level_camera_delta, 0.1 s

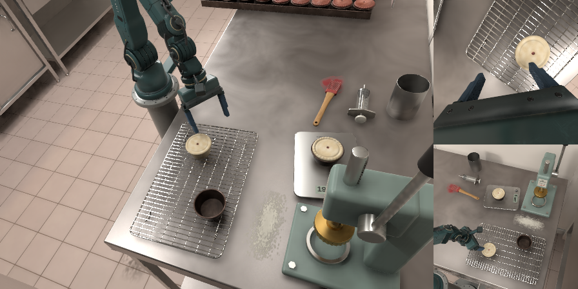R -118 647 611, 17 94 -29, -86 0 -50, 95. Camera 736, -12 78 62, 99 15 0

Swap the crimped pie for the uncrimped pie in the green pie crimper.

R493500491499504499500
